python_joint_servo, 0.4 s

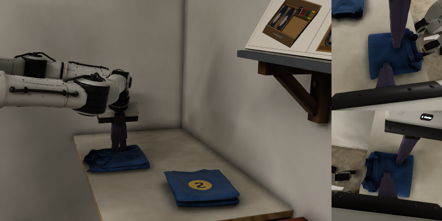R joints 80 -1 -84 55 -94 71 -22, 559 109 64, 7 33 -94, 97 -23 0, 0. L joints 83 19 -96 35 115 -80 -91, 617 168 38, -8 -36 -93, -97 23 0, 0. Torso joints 338. Base. Camera 20 -1137 489, 50 84 -21, 86 -51 2
right.servo_j([1.403, -0.024, -1.465, 0.959, -1.637, 1.242, -0.389])
right.gripper.move(0.000)
left.servo_j([1.457, 0.331, -1.671, 0.603, 2.011, -1.398, -1.594])
left.gripper.move(0.000)
torso.move(0.338)
base.move(0.000, 0.000, 0.000)

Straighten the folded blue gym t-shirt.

right.servo_j([1.403, -0.023, -1.465, 0.960, -1.637, 1.242, -0.389])
left.servo_j([1.453, 0.330, -1.670, 0.605, 2.009, -1.394, -1.594])
